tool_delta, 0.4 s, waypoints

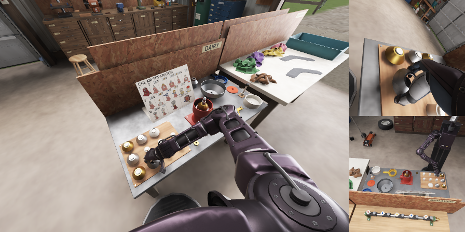R -112 648 212, 8 100 -2, -98 9 20, 57, tips 13 4 105, 20 77 106, 5 71 105, -8 34 49, -18 33 44. Base. Head -18 50. Camera 680, 0 77 64, 100 0 0

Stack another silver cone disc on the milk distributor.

R480484443500500506484t502513499i500493500m500498499r499501499l500501499 B500500500
